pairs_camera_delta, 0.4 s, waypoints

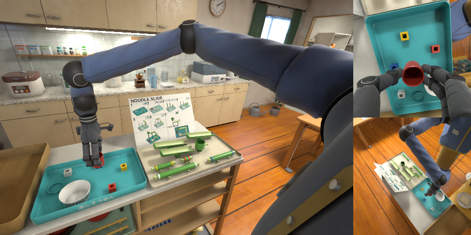R -346 173 693, -4 90 44, 21 44 -87, 40, tips 0 -31 176, 15 31 178, -15 31 178. Base. Camera 595, 5 -90 -44

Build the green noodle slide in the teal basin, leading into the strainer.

position x=-135 y=+48 z=-50 rotation rx=+0.2 ry=-5.3 rz=-2.1 grip=-14 thumb thumb_x=+0 thumb_y=+13 thumb_z=-4 index index_x=+0 index_y=-10 index_z=-3 middle middle_x=+0 middle_y=-10 middle_z=-3 | base forward=+0 left=+0 turn_left=+0.0
